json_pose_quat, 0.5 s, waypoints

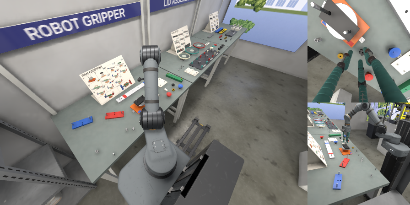R 478 -365 94, -1 0 -100, 100 -6 -1, 42. Base. Camera -7 113 792, 44 -47 -77, -73 -69 0
{"arm": {"position": [0.478, -0.365, 0.094], "rotation": [0.002, -0.727, -0.686, 0.002], "gripper": 0.042}, "base": [0.000, 0.000, 0.000]}

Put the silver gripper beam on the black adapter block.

{"arm": {"position": [0.474, -0.394, 0.058], "rotation": [-0.002, -0.736, -0.677, 0.002]}}
